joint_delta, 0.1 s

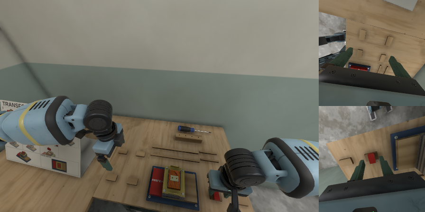R joints 106 55 -110 137 69 -77 94, 315 -220 48, -1 -1 -100, 16 99 -1, 42. L joints 110 44 -93 118 85 -87 -24, 426 175 131, 0 0 -100, 99 -15 0, 106. Torso joints 440. Head 0 38. Camera 182 0 564, 79 0 -62, 0 -100 0

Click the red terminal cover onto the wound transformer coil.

R485499485492470519507500 L501500500501500499500500
